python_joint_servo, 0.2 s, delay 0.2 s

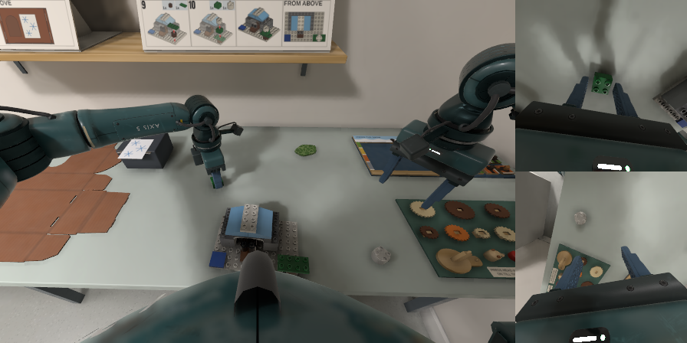R joints 103 71 -91 125 -81 97 -74, 356 -288 155, 0 -2 -100, 78 62 -1, 71. L joints 85 29 -95 87 -94 82 -9, 503 121 26, 0 0 -100, -92 -39 0, 46. Torso joints 306. Base. Head 0 46. Camera 110 0 455, 70 0 -72, 0 -100 0
right.servo_j([1.793, 1.239, -1.595, 2.182, -1.415, 1.696, -1.293])
right.gripper.move(0.071)
left.servo_j([1.490, 0.512, -1.665, 1.518, -1.632, 1.432, -0.159])
left.gripper.move(0.046)
torso.move(0.306)
base.move(0.000, 0.000, 0.000)
head.move(0.000, 0.799)

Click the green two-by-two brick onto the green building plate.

left.servo_j([1.481, 0.513, -1.669, 1.519, -1.640, 1.423, -0.157])
